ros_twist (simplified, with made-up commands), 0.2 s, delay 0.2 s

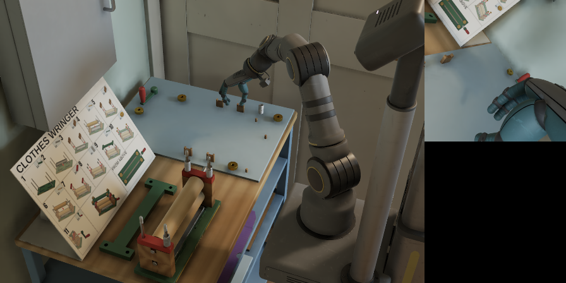R 422 -306 126, -1 0 -100, 98 18 -1, 29, tips 13 18 104, 18 60 105, 4 60 105. Base. Camera -86 1102 1249, 29 -70 -65, -93 -38 -1

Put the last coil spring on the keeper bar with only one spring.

twist: {linear: {x: -0.071, y: -0.149, z: -0.096}, angular: {x: 0.04, y: -0.02, z: -0.01}}
gripper: {position: 0.030}
thumb: {thumb_x: 0.000, thumb_y: 0.000, thumb_z: 0.000}
index: {index_x: 0.000, index_y: 0.000, index_z: 0.000}
middle: {middle_x: 0.000, middle_y: 0.000, middle_z: 0.000}
cmd_vel: {linear: {x: 0.000, y: 0.000}, angular: {z: 0.00}}
